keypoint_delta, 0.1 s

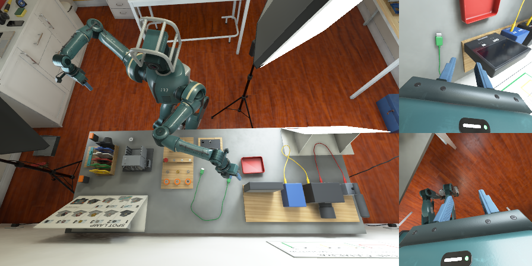R -741 906 706, 0 100 0, -83 0 56, 60. L 146 1003 158, 48 83 -30, 79 -55 -26, 44. Base. Camera 1143, -4 92 38, 100 4 0

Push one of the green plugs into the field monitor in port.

R500500500 L508507470477537549466514557 B500500500
